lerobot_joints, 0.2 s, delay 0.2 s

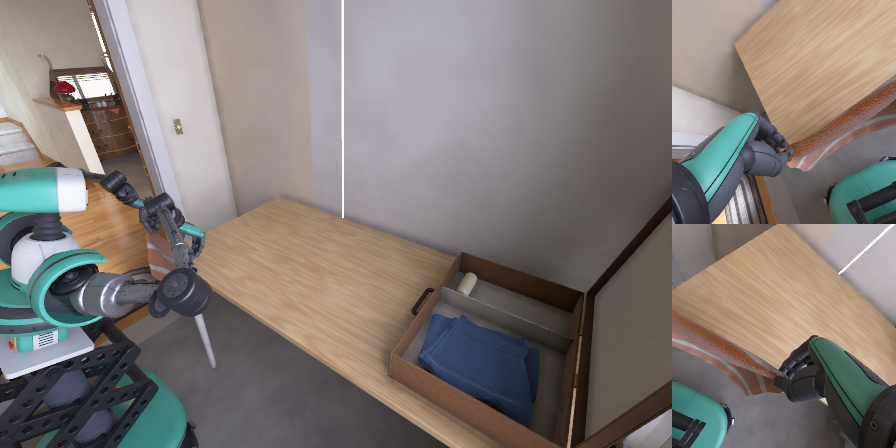R joints 119 67 -72 136 92 -96 70, 410 -161 152, -26 5 -97, 97 1 -26, 0, tips 17 43 123, 17 60 126, 3 55 125, -13 50 122, -27 52 109. L joints 138 53 -91 133 96 -88 81, 407 90 152, -26 -5 -96, -96 2 26, 0, tips 20 -47 122, 16 -61 126, 4 -53 124, -12 -51 122, -28 -53 110. Torso joints 101. Base. Camera -3 -1111 785, 69 52 -50, 60 -80 -1
{"right_j1.pos": 118.6, "right_j2.pos": 66.9, "right_j3.pos": -71.5, "right_j4.pos": 136.1, "right_j5.pos": 92.2, "right_j6.pos": -95.6, "right_j7.pos": 69.9, "right_grip.pos": 0, "right_thumb_x.pos": 16.5, "right_thumb_y.pos": 42.5, "right_thumb_z.pos": 123.1, "right_index_x.pos": 16.5, "right_index_y.pos": 60.0, "right_index_z.pos": 126.2, "right_middle_x.pos": 2.7, "right_middle_y.pos": 55.2, "right_middle_z.pos": 124.9, "right_ring_x.pos": -12.6, "right_ring_y.pos": 49.9, "right_ring_z.pos": 122.0, "right_little_x.pos": -27.3, "right_little_y.pos": 52.1, "right_little_z.pos": 109.4, "left_j1.pos": 137.8, "left_j2.pos": 52.6, "left_j3.pos": -91.0, "left_j4.pos": 133.0, "left_j5.pos": 96.4, "left_j6.pos": -87.6, "left_j7.pos": 81.4, "left_grip.pos": 0, "left_thumb_x.pos": 20.5, "left_thumb_y.pos": -47.2, "left_thumb_z.pos": 121.6, "left_index_x.pos": 16.1, "left_index_y.pos": -61.5, "left_index_z.pos": 126.2, "left_middle_x.pos": 4.1, "left_middle_y.pos": -53.3, "left_middle_z.pos": 124.3, "left_ring_x.pos": -12.3, "left_ring_y.pos": -50.5, "left_ring_z.pos": 121.7, "left_little_x.pos": -27.7, "left_little_y.pos": -52.6, "left_little_z.pos": 109.5, "t1.pos": 100.7, "forward.pos": 0.0, "left.pos": 0.0, "turn_left.pos": 0.0}

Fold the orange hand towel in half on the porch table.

{"right_j1.pos": 118.3, "right_j2.pos": 66.5, "right_j3.pos": -71.7, "right_j4.pos": 135.5, "right_j5.pos": 91.8, "right_j6.pos": -95.5, "right_j7.pos": 69.7, "right_grip.pos": 0, "right_thumb_x.pos": 19.5, "right_thumb_y.pos": 72.5, "right_thumb_z.pos": 107.0, "right_index_x.pos": 20.1, "right_index_y.pos": 35.9, "right_index_z.pos": 116.5, "right_middle_x.pos": 4.3, "right_middle_y.pos": 46.4, "right_middle_z.pos": 120.4, "right_ring_x.pos": -12.6, "right_ring_y.pos": 49.8, "right_ring_z.pos": 122.0, "right_little_x.pos": -27.2, "right_little_y.pos": 52.5, "right_little_z.pos": 109.4, "left_j1.pos": 137.3, "left_j2.pos": 52.5, "left_j3.pos": -91.3, "left_j4.pos": 132.6, "left_j5.pos": 95.8, "left_j6.pos": -87.4, "left_j7.pos": 81.1, "left_grip.pos": 0, "left_thumb_x.pos": 19.9, "left_thumb_y.pos": -71.6, "left_thumb_z.pos": 107.6, "left_index_x.pos": 19.6, "left_index_y.pos": -37.9, "left_index_z.pos": 117.0, "left_middle_x.pos": 4.4, "left_middle_y.pos": -46.7, "left_middle_z.pos": 120.8, "left_ring_x.pos": -12.3, "left_ring_y.pos": -50.5, "left_ring_z.pos": 121.7, "left_little_x.pos": -27.6, "left_little_y.pos": -53.1, "left_little_z.pos": 109.5, "t1.pos": 100.7, "forward.pos": 0.0, "left.pos": 0.0, "turn_left.pos": 0.0}
